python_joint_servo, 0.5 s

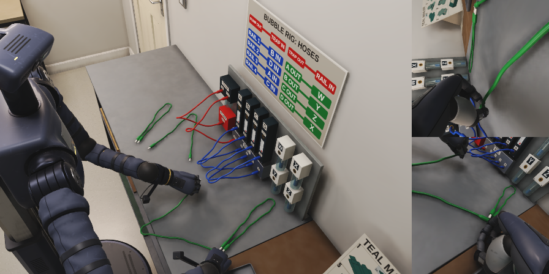R joints 11 75 -47 96 106 -29 -42, 412 -376 -4, -9 13 -99, 81 58 0, 0, tips 17 40 106, 19 51 108, 7 43 70, -9 40 62, -21 39 56. L joints 13 -1 -54 94 -29 -59 -13, 498 -72 36, 64 37 -68, -50 87 0, 0, tips 16 -36 124, 16 -56 125, 7 -45 63, -10 -43 56, -22 -42 51. Torso joints 791. Base. Camera 170 -858 1157, 30 64 -71, 90 -43 0
right.servo_j([0.199, 1.312, -0.819, 1.668, 1.849, -0.499, -0.724])
right.gripper.move(0.000)
right.move_thumb(0.017, 0.040, 0.106)
right.move_index(0.019, 0.051, 0.108)
right.move_middle(0.007, 0.043, 0.070)
right.move_ring(-0.009, 0.040, 0.062)
right.move_little(-0.021, 0.039, 0.056)
left.servo_j([0.228, -0.010, -0.951, 1.647, -0.502, -1.034, -0.234])
left.gripper.move(0.000)
left.move_thumb(0.016, -0.036, 0.124)
left.move_index(0.016, -0.056, 0.125)
left.move_middle(0.007, -0.045, 0.063)
left.move_ring(-0.010, -0.043, 0.056)
left.move_little(-0.022, -0.042, 0.051)
torso.move(0.791)
base.move(0.000, 0.000, 0.000)

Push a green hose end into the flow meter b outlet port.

right.servo_j([0.210, 1.378, -0.803, 1.738, 1.848, -0.512, -0.665])
right.move_thumb(0.017, 0.042, 0.105)
right.move_index(0.020, 0.049, 0.106)
right.move_middle(0.007, 0.043, 0.069)
right.move_ring(-0.010, 0.041, 0.061)
right.move_little(-0.021, 0.040, 0.055)
left.servo_j([0.228, -0.010, -0.951, 1.647, -0.501, -1.034, -0.234])
left.move_thumb(0.019, -0.063, 0.113)
left.move_index(0.022, -0.029, 0.110)
left.move_middle(0.006, -0.045, 0.063)
left.move_little(-0.021, -0.041, 0.052)
